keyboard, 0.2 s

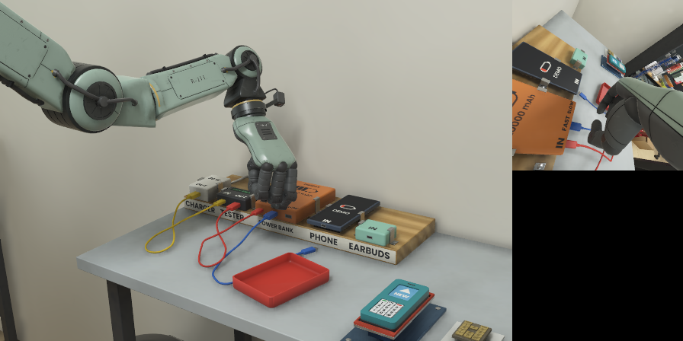R 5 464 1167, -17 99 1, 55 10 -83, 6, tips 22 38 129, 24 74 130, 8 52 90, -13 48 79. Base. Camera 543, -1 32 95, 100 3 0

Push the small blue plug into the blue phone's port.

> d22 r1 s22 k2 q2 l3 x1
